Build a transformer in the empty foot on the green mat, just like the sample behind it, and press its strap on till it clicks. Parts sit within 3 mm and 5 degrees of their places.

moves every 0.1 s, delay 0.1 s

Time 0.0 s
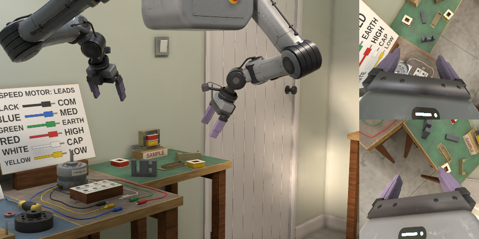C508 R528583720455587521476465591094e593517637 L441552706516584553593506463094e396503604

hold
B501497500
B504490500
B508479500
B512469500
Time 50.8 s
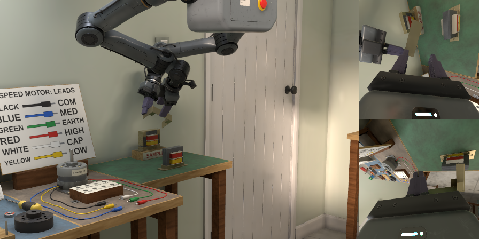C508 R466577778481584450576546547001e551504820 L484570764466571561516569429054e427493700

L504503516501506506500
L500503510501503503500
hold
R500500500499500499500 L500500500
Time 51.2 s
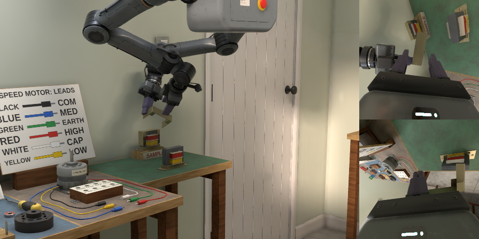C508 R466577777480584450575546547001e551504820 L487569771464566566501571430054e431491710

L500500500
hold
hold
hold
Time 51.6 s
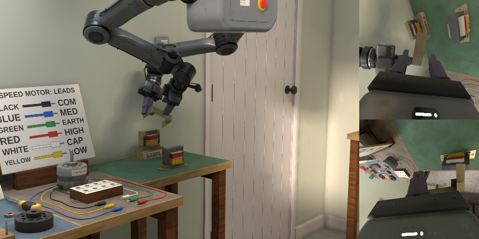C508 R466577777481584449576546547001e550504820 L487569770464566566501571429054e431491710

L497507507
L494513513
L493515515
L493515513499500500500e507497512
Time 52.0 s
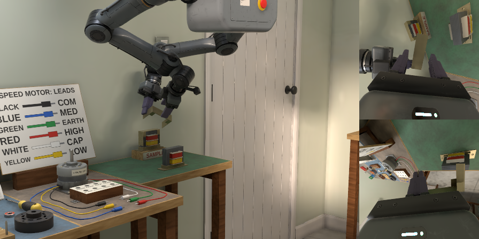C508 R466577777481584449576546547001e550504820 L485573774464566566502571430054e433490712

L494511511
L496508508
R500499500 L498505504
hold
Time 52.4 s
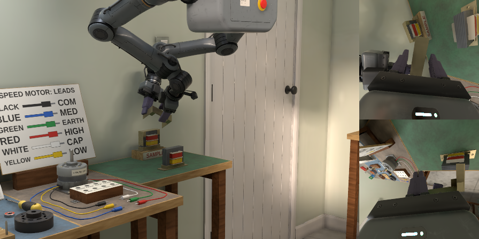C508 R466577777481584449576546547001e550504820 L483578778464567565501570429054e435489717

hold
L500499500500500500460
L500499500500500500460
L500500500500500500460
hold
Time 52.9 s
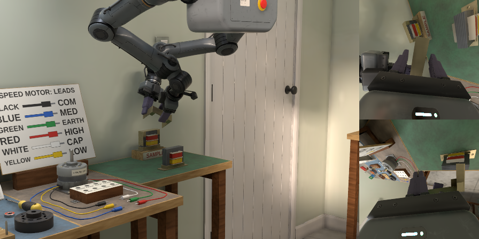C508 R466577777481584449576546547001e550504820 L483578779464567565502570429050e435489717

L500500500500500500460
L500500500500500500469
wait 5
R500500500500500500517
hold
hold
hold
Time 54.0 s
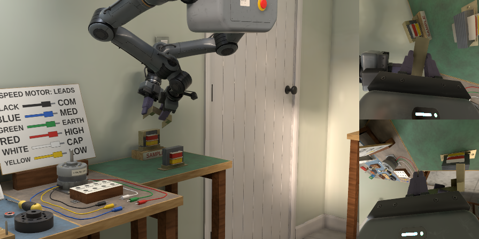C508 R466577777481584449576546547001e551504820 L483578779464567565501570429031e435489717

hold
hold
R502493505
R505480512
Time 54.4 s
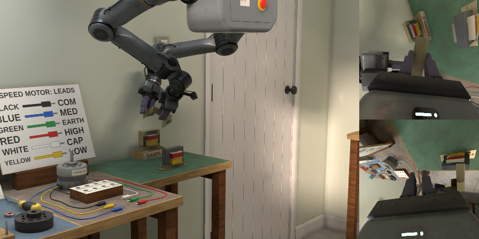C508 R466577777481584449576546547018e550504820 L483578779464567565502570429031e435489717

R512477519503497501500
R523485522506492504500e520482519
R531497521508488505500e526482519
R534506519509486506500e528488514
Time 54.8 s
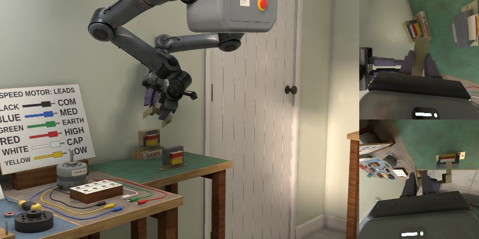C508 R472570785481586452572545553018e556499826 L483578779464567565502570429031e435488717

R533512516509485506500 L501501499499499498500
R533513515509485506500 L503503498497497494500
R533513516509485507500 L505505497495495489500e492525471
R533513516509485507500 L506506497494493486500e494531465
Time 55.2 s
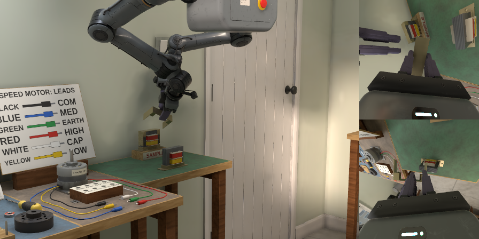C508 R486573793483590460553543573018e569495831 L484579778466570563506569427031e435491714

R533512516510486506500e533498503 L506507497493493485500e500532466
R532511516510486506500 L506506498493493485500e505530471
R533513516509485507500 L506506497493493486500e509528475
R532513517509485507500 L506506497493492486500
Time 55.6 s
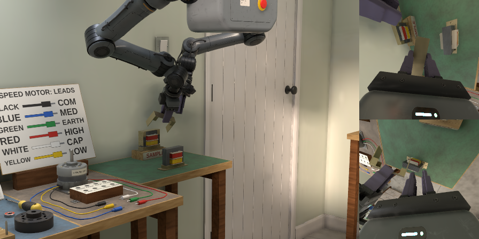C508 R501579800481593470531535588018e583493833 L486582777477582552528557423031e434505700

R533512516510486506500 L507506497493492485500
R532511516510486507500 L506506497493493485500
R532512516510486507500 L507505497493493485500
R532512516510485507500 L508505497493492485500
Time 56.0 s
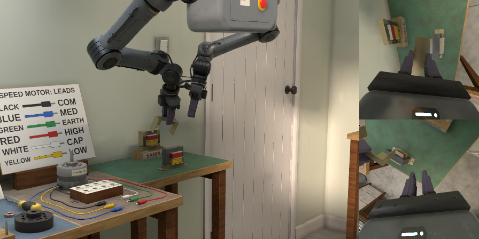C508 R515584807477595479507524597018e598489833 L489584776491591541548540422031e439513693

R532512516509485507500 L508505497493492485500
R532512516509486506500 L507506497493493485500
R529510515509487506500 L507507498493493485500
R524508512508489505500 L507507498493493486500
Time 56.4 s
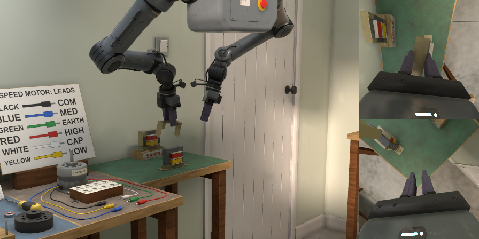C508 R529590814471595487484509598018e612484830 L493587774509595531564519426031e441516692

R516506508505492504500 L506510498495494488500
R507502503 L504516499497497493500
L501514499498499497500
L500506500
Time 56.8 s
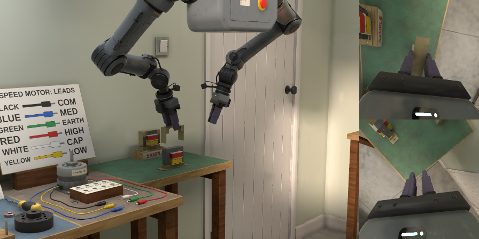C508 R536592818467594490471500596018e619481829 L495592774523594525572501430031e443518691

R499500501
hold
hold
R500500500
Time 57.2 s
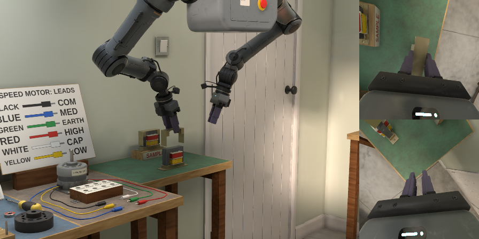C508 R536592818467594490472500596018e619481829 L495594773524594524572500431031e444518691

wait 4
L500499500
hold
hold
hold
L501504500
L501509500500499500500
L501511500
L500510499
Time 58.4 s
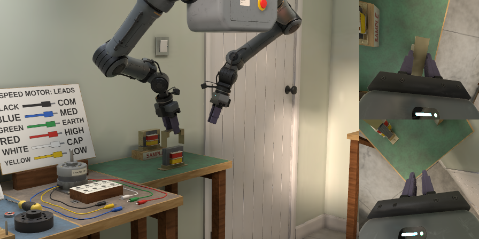C508 R536592818467594490472500596018e619481829 L495596774523594524572500431031e444519691

L500514500
L500519500
L500521500
L500521500
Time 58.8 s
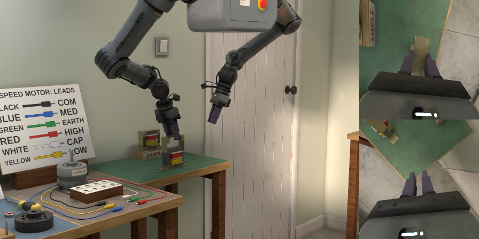C508 R536592818467594490472500596018e619481829 L496602774523594524573500431031e446520691

L500518500e507506498
L500514500
L500511500
L500510500
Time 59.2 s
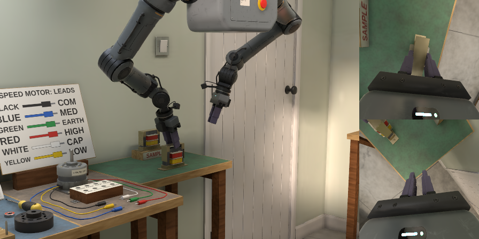C508 R536592818467594490472500596018e619481829 L496610773523594524572500431031e449522691

L501510500
L501511501
L502512501
hold
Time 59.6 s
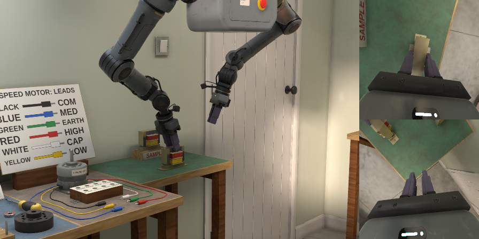C508 R536592818467594490472500596018e619481829 L495613773524594525572500431031e449523691

hold
L501506501
L500501500
L500499500
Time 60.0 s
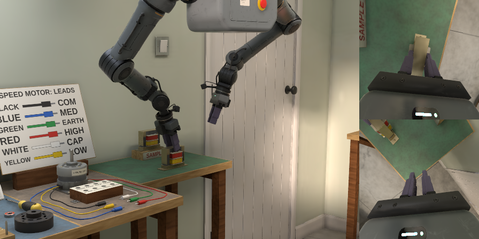C508 R536592818467594490472500596018e619481829 L495613773524594525572500431031e449523691

L500497500
hold
hold
L500498500500500500512
L500499500500500500517
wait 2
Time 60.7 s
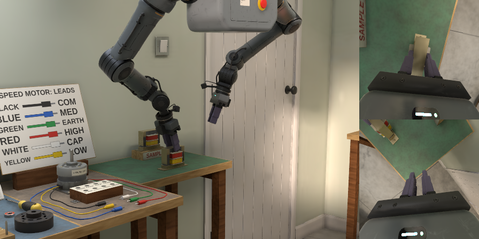C508 R536592818467594490472500596018e619481829 L495613773524594525572500431031e449523691

hold
hold
hold
L500499499
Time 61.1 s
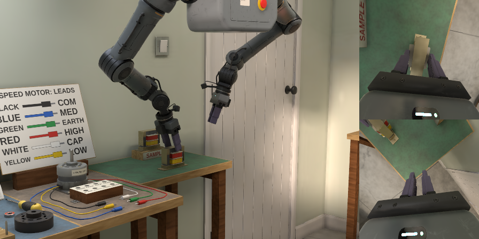C508 R536592818467594490472500596018e619481829 L495612773524594525572500431048e449523691

L497489497
L494477494
L491468492
L490462491
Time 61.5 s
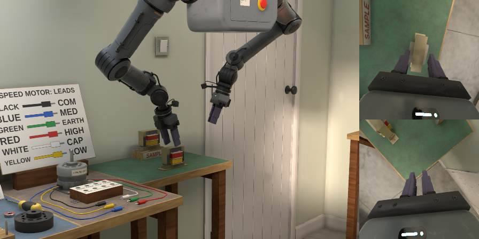C508 R536592818467594490472500596018e619481829 L494605771524594525572500431048e446521689

L490459489
L489459489e486490491
L491466491
L494474493
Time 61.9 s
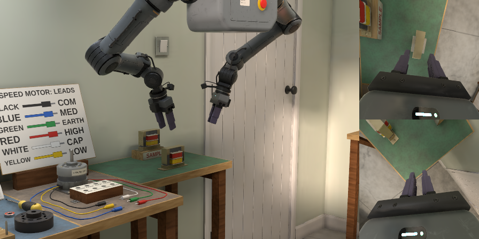C508 R536592818467594490472500596018e619481829 L489588767524594525572500431048e439516684

L497486496
L499496499
hold
hold
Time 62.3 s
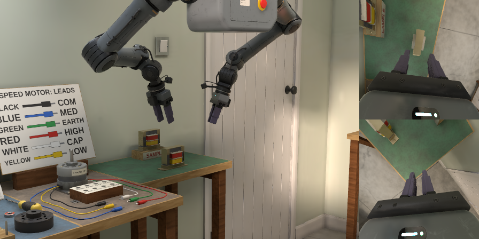C508 R536592818467594490472500596018e619481829 L488583765524594525572500431048e436514683

hold
L500500500
hold
hold
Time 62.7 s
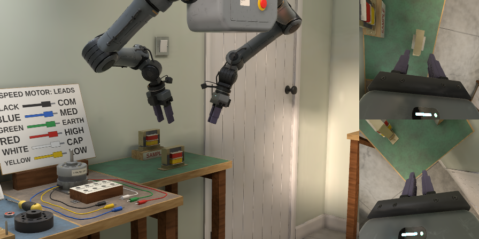C508 R536592818467594490472500596018e619481829 L488583765524594525572500431048e436514684

hold
hold
hold
hold
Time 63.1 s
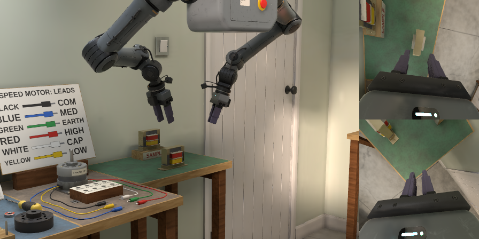C508 R536592818467594490472500596018e619481829 L488583765524594525572500431048e436514684

done
